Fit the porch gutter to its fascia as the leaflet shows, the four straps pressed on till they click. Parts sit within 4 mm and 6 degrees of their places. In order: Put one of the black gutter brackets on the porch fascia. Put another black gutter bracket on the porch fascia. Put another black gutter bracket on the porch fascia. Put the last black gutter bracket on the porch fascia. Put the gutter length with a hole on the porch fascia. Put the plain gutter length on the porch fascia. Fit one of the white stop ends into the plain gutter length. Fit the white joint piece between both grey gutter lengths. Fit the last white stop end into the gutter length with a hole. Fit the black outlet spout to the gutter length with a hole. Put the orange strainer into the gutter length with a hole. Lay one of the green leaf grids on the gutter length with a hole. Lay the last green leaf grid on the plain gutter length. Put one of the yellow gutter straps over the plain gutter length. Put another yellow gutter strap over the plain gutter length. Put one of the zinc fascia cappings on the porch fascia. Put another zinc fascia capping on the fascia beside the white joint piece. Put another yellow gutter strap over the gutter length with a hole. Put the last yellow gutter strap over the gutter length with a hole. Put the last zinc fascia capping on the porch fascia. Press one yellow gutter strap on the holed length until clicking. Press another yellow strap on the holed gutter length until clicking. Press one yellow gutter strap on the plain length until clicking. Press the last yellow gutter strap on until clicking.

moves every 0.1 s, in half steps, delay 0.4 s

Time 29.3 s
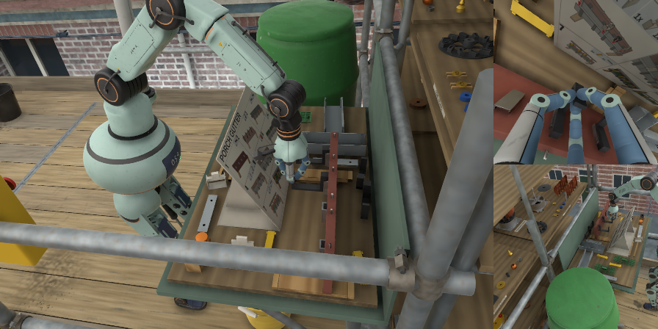C540 R511677443504600501517499599004t500492645i509505646m490506646e448564479

Rt500499500i499500500m501500500
Rt500498500i502501500m498501500
Rt500496500i503502500m497502500
Rt500489500i509505499m491505499
Rt500483500i516509499m485509499
Rt500486501i512507500m489507500
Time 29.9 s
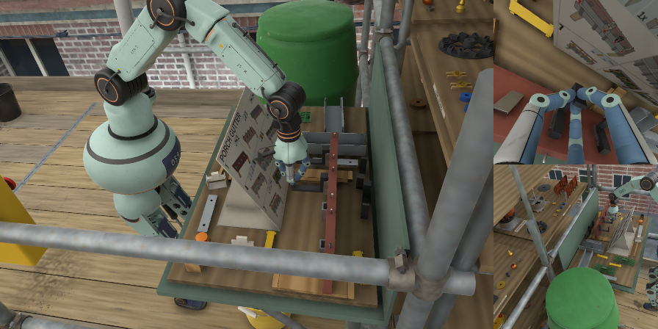C540 R511677443504600500517499599007t500490646i510506647m489506647e448564479

Rm494504501
hold
Rt500499500
R500494500t500499500
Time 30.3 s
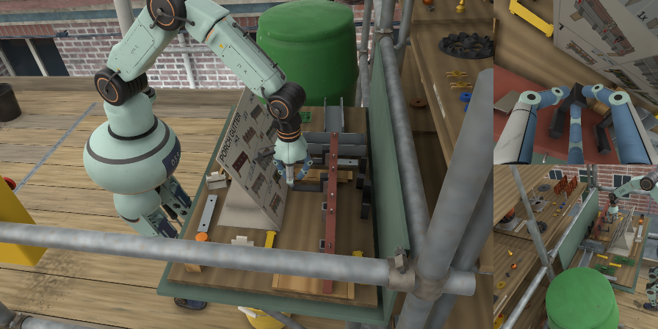C540 R511677443504600500517499599035t500475646i522513646m477513646e448564479

R500484500
R503464503500504500500
R507444504500508500500
R521444512502522501500
R538462524502546501500
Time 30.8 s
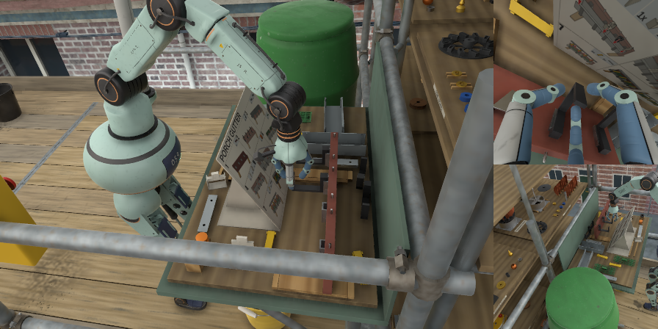C540 R511676443504600500517499599040t500472647i524514646m476514647e447564479

R554476532503562503500
R557482535503566503500
R557482535502566501500
R554480535500566503500
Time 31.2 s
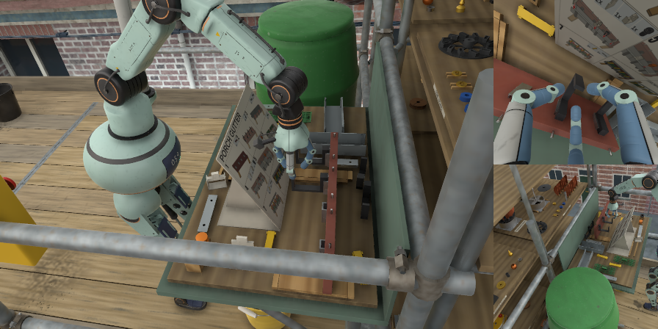C540 R514665445504600500529498596040t500472647i525514646m476514647e446561482

R554480535500566503500
R556482536502566501500
R555482533500564500500
R555482533500566500500
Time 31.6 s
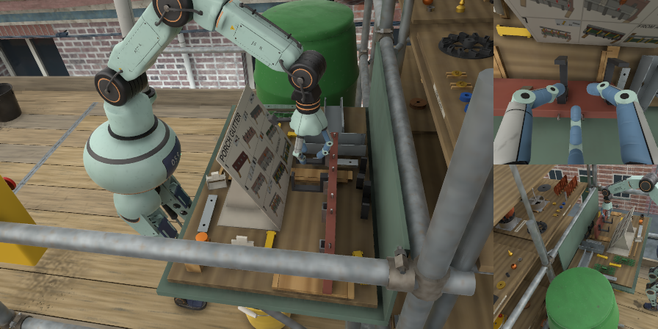C540 R526661452502600500571498571040t500472647i525514646m476514647e452566485

R554482535500566500500
R555482533502566501500
R551484532502562501500
R545490527499554502500
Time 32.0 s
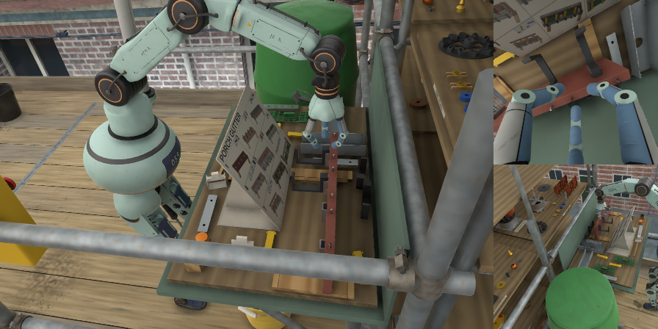C540 R538656460501600500596499528040t500472647i525514646m476514647e459573488

R533500520499540502500
R519514511500522500500
R507518504501508498500
R502510501
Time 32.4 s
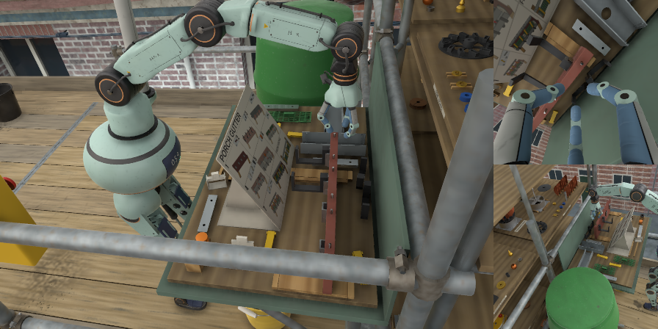C540 R549653467500600500598500482040t500472647i525514646m476514647e467585490

hold
hold
R491500498498500499500t500505500i496498500m505497500
R478500495
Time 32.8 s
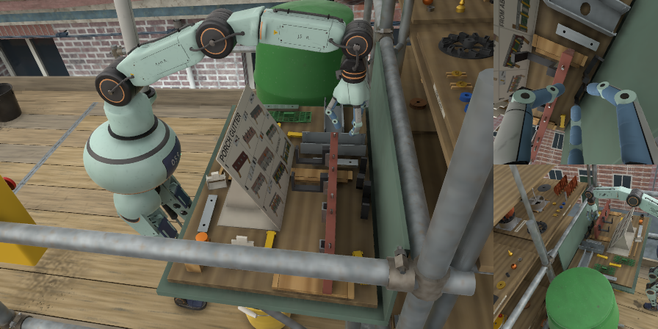C540 R553655469500600500594500467040t500472647i525514646m476514647e469589490

R458500491500500497500t500505500i496498500m505497500
R442502488498500496500t500503500i496497500
R433502486498500496500t500503499i496497499m505497498
R438502487500500497500t500501500i498499500m501499500
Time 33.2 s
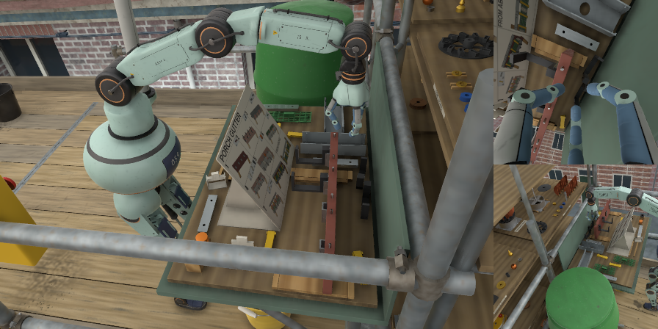C540 R552655469500600500595500467036t500474647i523514646m478513647e467585491

R452502491500500497500
R471500494
R487500497
hold
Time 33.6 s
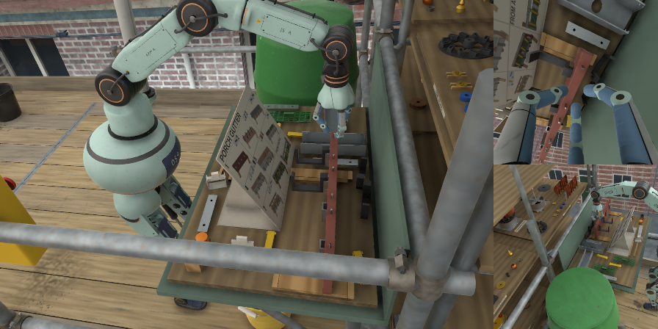C540 R540656467503600499594496467025t500479646i519510646m483510646e457569491

hold
hold
hold
B501505500
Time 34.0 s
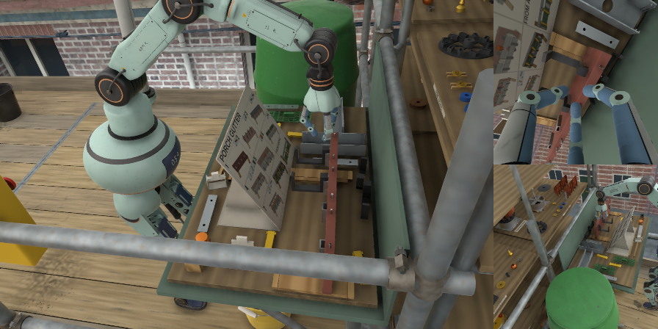C540 R534656465505600499594495467026t500479647i518511646m482510647e453565491

B504512500
B507520500
B508526500
B509531500
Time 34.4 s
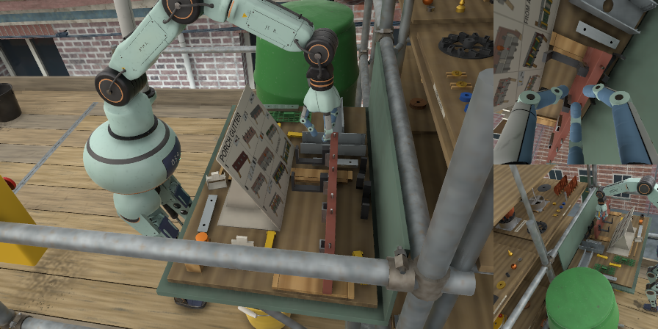C540 R534656466504600499594496467026t500479647i518511646m482510647e454565491

B510531500
B510529500
B508524500
B506518500
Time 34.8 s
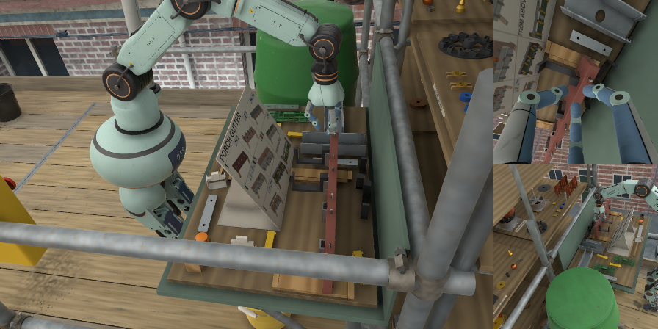C540 R540656476504600499594496467026t500479647i518511646m482510647e459565501

B503510500
B502504500
B505506500
B512515500
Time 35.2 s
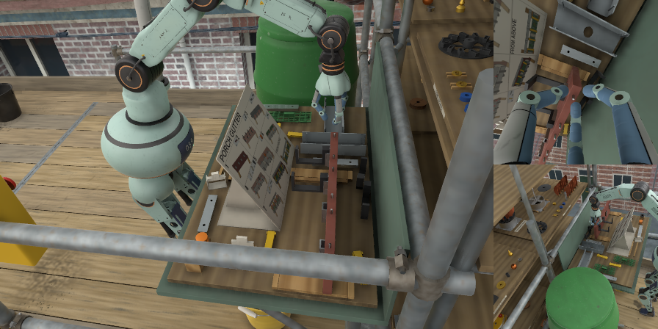C540 R545656486504600499594496467026t500479647i518511646m482510647e464565511

B518523500
B522529500
B524531500
B524530500
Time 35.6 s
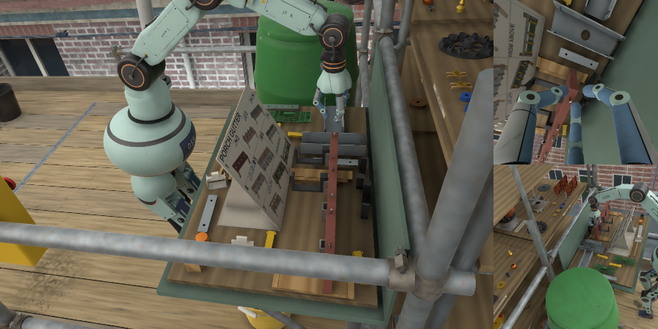C540 R547656488505600499594495467026t500479647i518511646m482510647e468565514

B521527500
B516521500
B510514500
hold
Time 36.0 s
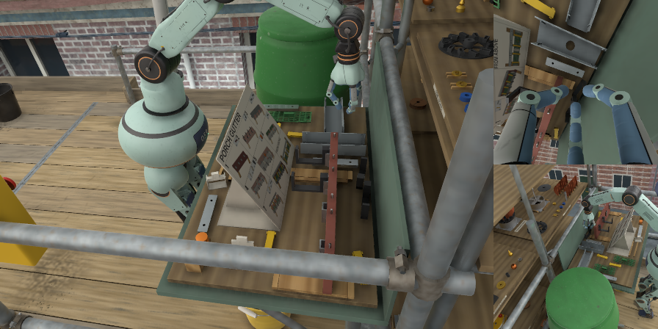C540 R560656500504600499594496467026t500479647i518511646m482510647e480565525

hold
hold
hold
hold
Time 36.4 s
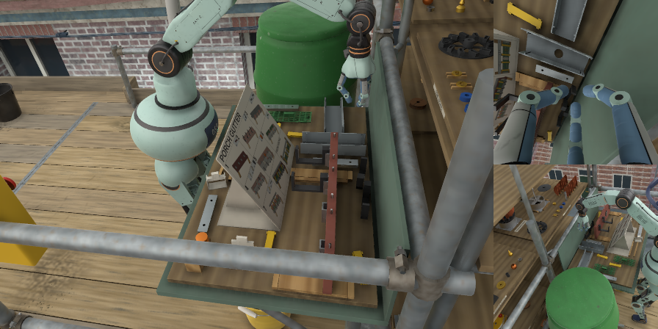C540 R567656506504600499594496467026t500479647i518511646m482510647e486565531

hold
hold
hold
R500492497
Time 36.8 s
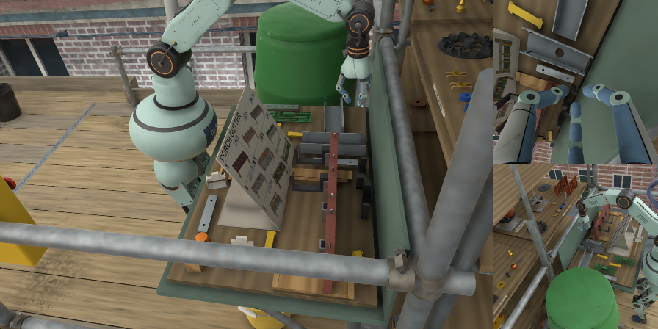C540 R566656505504600499594496467026t500479647i518511646m482510647e485565530

R502488491498500499500
R502512476498500496500
R505546460498500493500
R507572448498500490500
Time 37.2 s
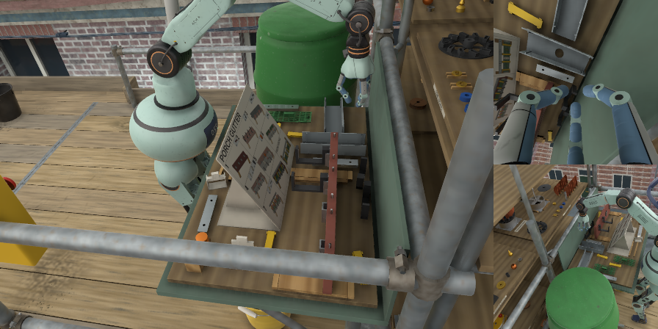C540 R566655505504600499594496467026t500479647i518511646m482510647e485565530

R506584440496500489500
R506588437496500486500
R507586438496500486500
R505578447496500489500
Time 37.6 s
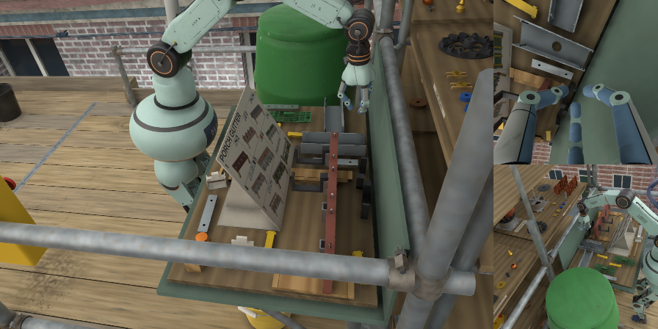C540 R567663497509600497594491467026t500479647i518511646m482510647e487568527

R505566460496500492500
R502548478497500495500
R501532493
R500514500
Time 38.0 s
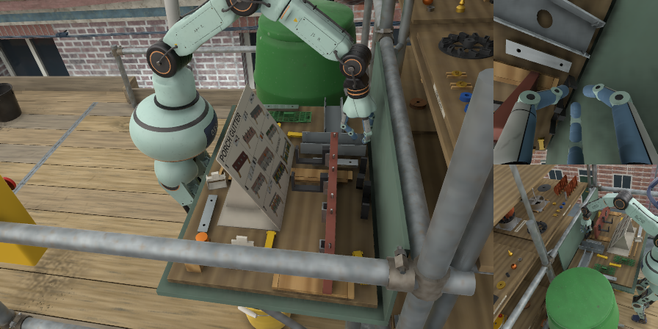C540 R569682484517598495593482468026t500479647i518511646m482510647e490577519

hold
hold
R501508498
R500518497500502500500
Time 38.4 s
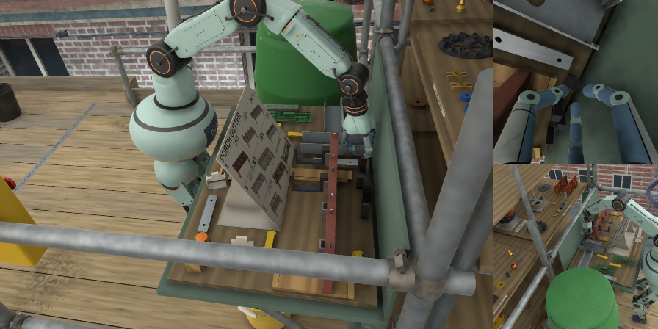C540 R569689481519598494593480468026t500479647i518511646m482510647e492581517

R500530497
R501538498
R500534500
R500522500
R500512500
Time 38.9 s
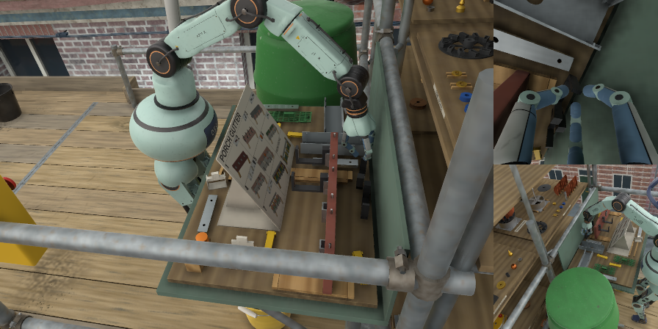C540 R569692481519598493592479467026t500479647i518511646m482510647e493583516

R500504500
hold
hold
Rt500505500i496497500m505497500
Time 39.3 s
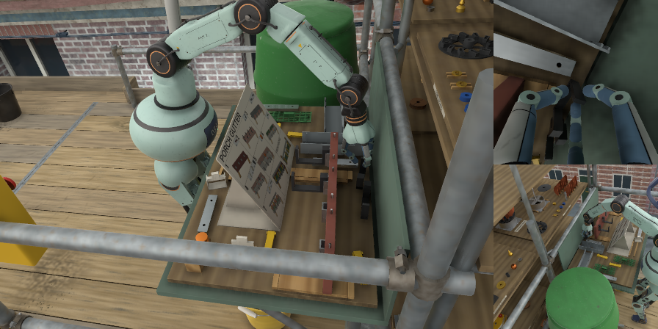C540 R570698481519598493592480467026t500479647i518511646m482510647e495587516

hold
Rt500505500m505497500
Rt500505500i496498500m505497500
Rt500505500i496498500m505497500
Rt500505500i496498500m505497500
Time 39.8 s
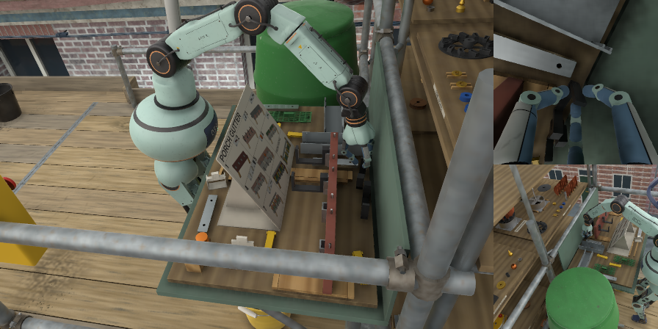C540 R570698481519598493592479467020t500482647i516509647m485509647e494587516

Rt500505500i495497500m505497499
Rt500501499i498499499m503499498
Rt500505497i492496496m508495495
Rt500510494i487492491m514492491
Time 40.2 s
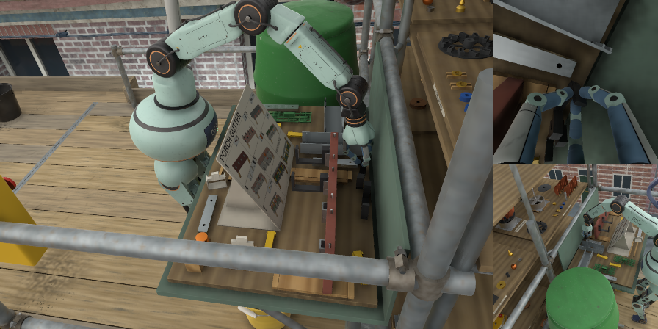C540 R570698481519598493592479467009t500488647i513507647m490506647e494587516

Rt500512493i484491489m517491489
hold
R500494500i485492491
R500482500t500510495
R500462503
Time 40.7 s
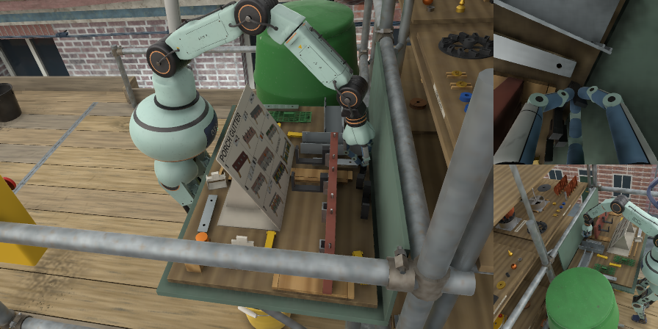C540 R570698481519598493592480467005t500490646i511506646m492504646e494587516

R503438505
R502414504500498500500
R496398499500492500500
R480394483500480503500
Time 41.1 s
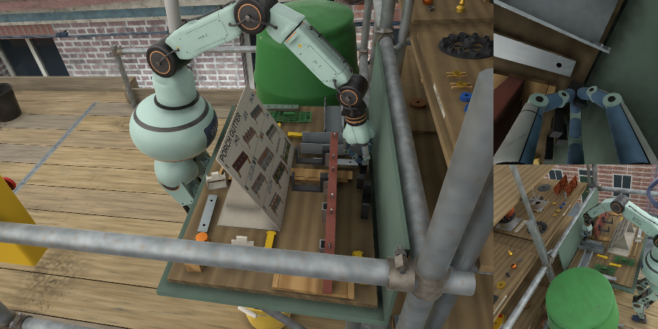C540 R570696481519598493592479467004t500490645i511505646m492504646e493584516

R461404459499464507500
R448418443499454507500
R443424437500450506500
R439426433502446507500
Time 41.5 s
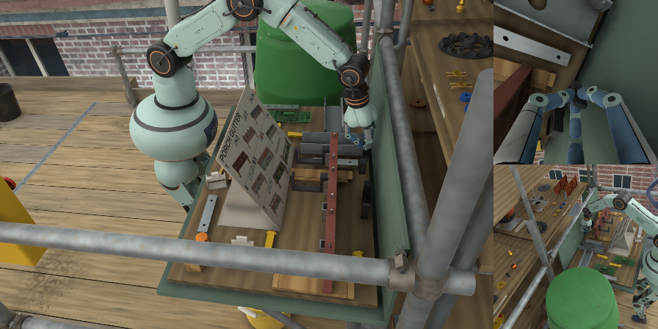C540 R569676481520598494594479472004t500490645i511505646m492504646e487573518

R439428433502446507500
R437432432500446506500
R433440428502444504500
R427454425503440503500
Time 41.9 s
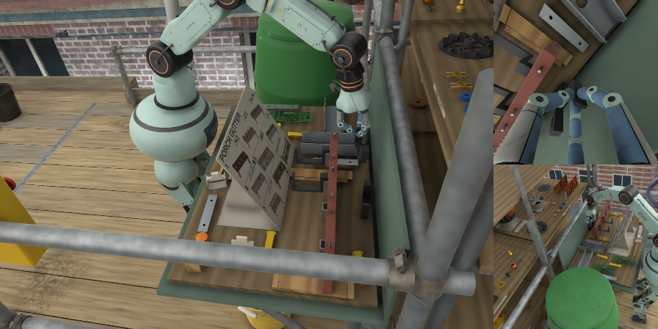C540 R557658469517599500598484505004t500490645i511505646m492504646e478566513

R422472422504438501500i485493491
R418492421504440501500
R417514425504442501500
R417532428503444500500
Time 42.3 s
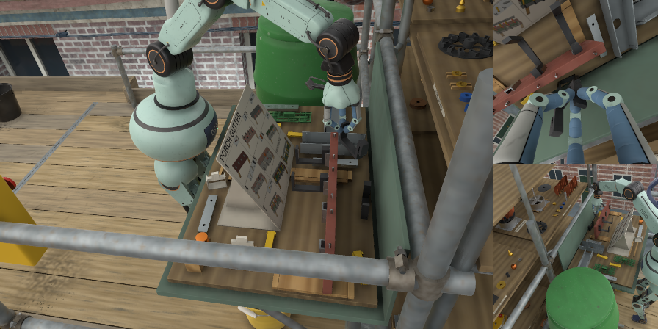C540 R543644454512599507588486545004t500490645i511505646m492504646e472565505

R420544430504448498500
R423550433505450497500
R425556434505452497500
R442560441504460498500
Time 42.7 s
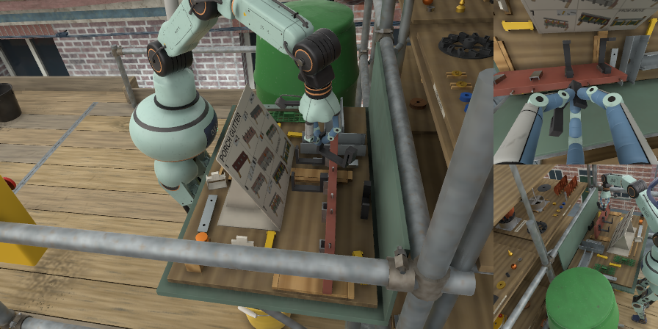C540 R525644438507599514560485578004t500490645i510506646m492504646e466570494

R467564452504472498500
R489560467501484498500m517493490
R500544482
R504522493
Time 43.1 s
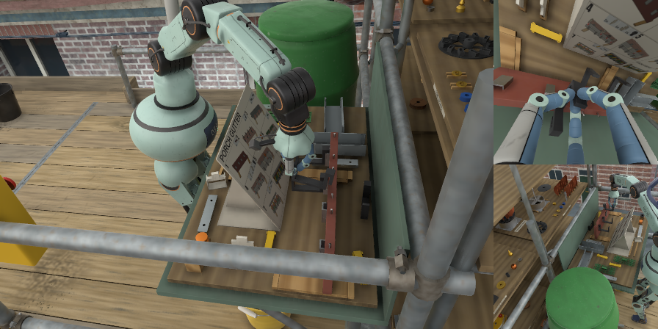C540 R508655423503598520528480594004t500490645i510506646m492504646e462581482

hold
R503500500
hold
hold
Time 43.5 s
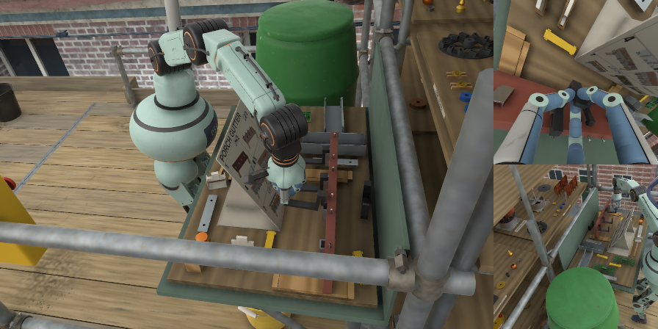C540 R505666417501598521518479596004t500490645i510506646m492504646e463590478

R502504501495498493500
R503508503492498488500
R502510504493500489500
R503516503496500492500i484494491m517493489
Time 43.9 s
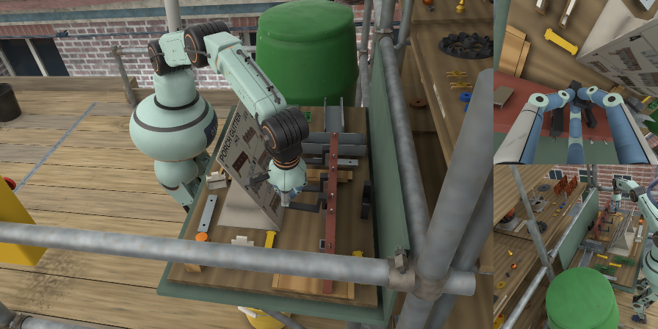C540 R506667417501598521518479596004t500490645i510506646m492504646e463590478

R503528500
R503534500
R503534500
R503528500
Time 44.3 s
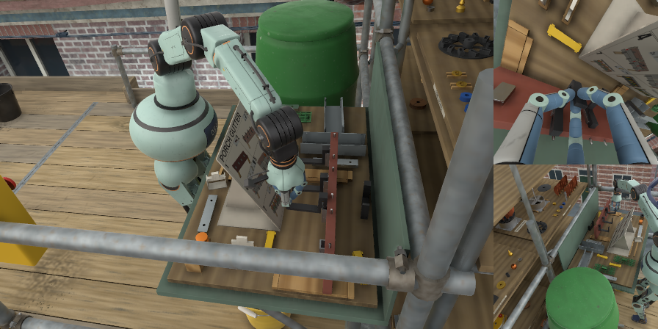C540 R506669417507598517516482597004t500490645i511506646m492504646e461585480

R502518501
hold
R503500500
hold
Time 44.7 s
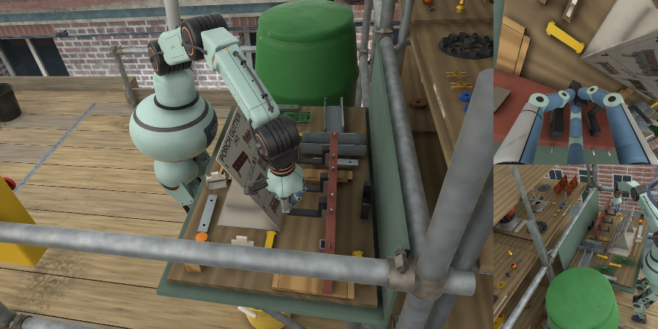C540 R506675417509598517516482597004t500491645i511506646m493505646e462587479

Rt500507496i487495493m513494492
Rt500502499i495498498m504498498
Rt500499500i501500500m499501500
Rt500497500i502502500m497502500
Rt500495500i504503500m496502500
Rt500490501i507505500m490505500
Rt500492501i507505500m492504500
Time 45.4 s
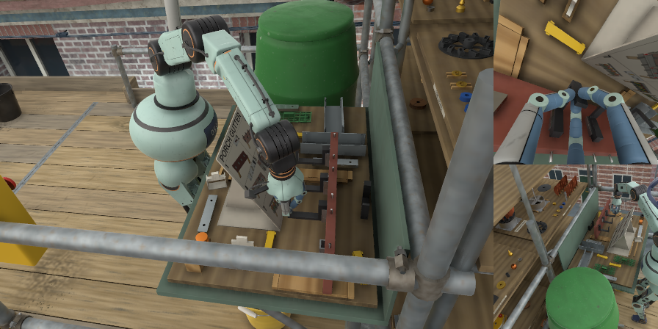C540 R507677417509598517516482597007t500490646i512506646m492505646e462587479

Ri504503500
Ri499500500
Ri498499500
R500498500
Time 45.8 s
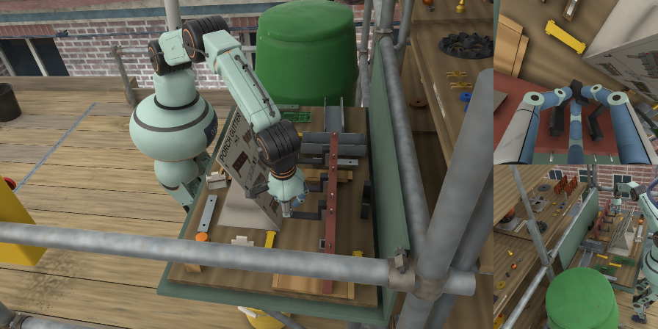C540 R507677417509598517516482597023t500481646i519511646m484509646e462587479

R500488500
R503476500
R519458503497498500500
R540444505494494500500
R569440508486482498500
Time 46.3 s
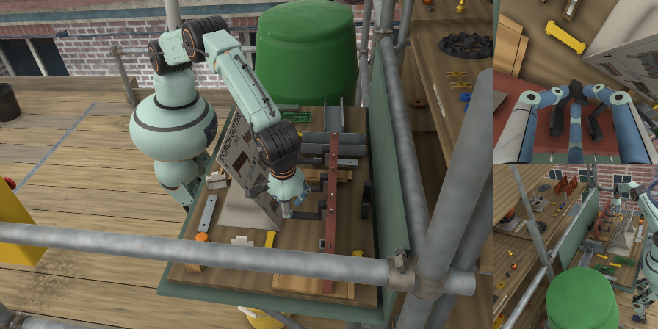C540 R507676417509598517516482597025t500480646i518511646m482510646e462587479

R590444511478470498500
R602452515473466498500
R607464519473466501500
R607494525477472502500
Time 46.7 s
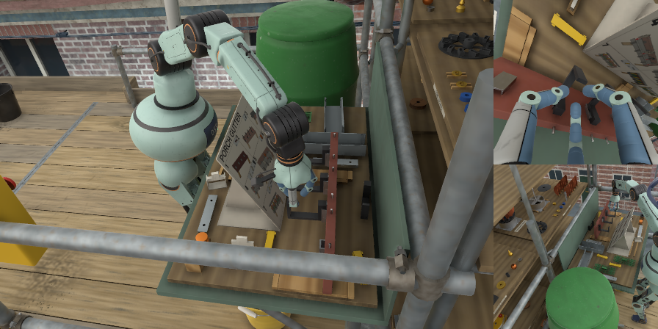C540 R515665418508599512509488599025t500480646i518511646m482510646e465584482

R603524529482478500500
R592550533487484500500
R580566533492490501500
R562580529494494500500
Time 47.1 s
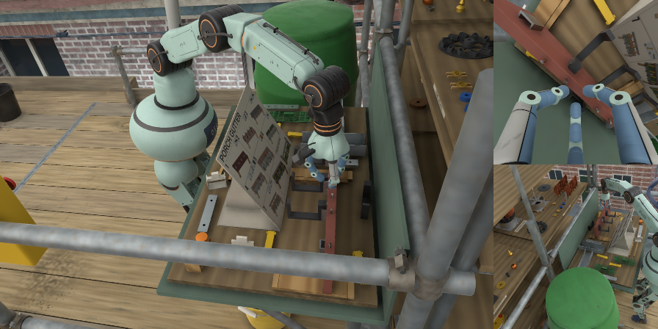C540 R538657422507600495485506599025t500480646i518511646m482510646e476588489

R544586522496496499500
R527584515
R515576510
R506556505
